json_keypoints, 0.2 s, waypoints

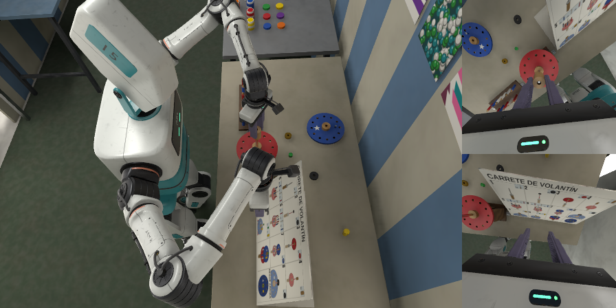R 379 -249 315, 0 0 -100, -8 -100 0, 48. L 393 45 259, 0 0 -100, -58 -82 0, 31. Base. Camera 358 -588 1226, -5 49 -87, 100 -4 -8
{"right": {"points": [378.8, -248.9, 434.8, 381.8, -215.2, 314.8, 376.5, -283.2, 314.9]}, "left": {"points": [393.0, 45.0, 379.0, 378.1, 24.2, 259.0, 407.4, 65.8, 259.0]}, "base": [0.0, 0.0, 0.000]}

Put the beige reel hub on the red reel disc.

{"left": {"points": [393.0, 45.1, 377.1, 380.6, 27.7, 257.2, 405.0, 62.3, 257.1]}, "base": [0.0, 0.1, 0.000]}
